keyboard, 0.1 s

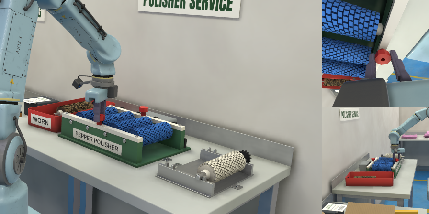R -156 307 1189, 1 100 0, -24 1 -97, 30. Camera 404, 2 22 98, 100 -7 0

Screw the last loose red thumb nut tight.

> d2 s1 e8 x29
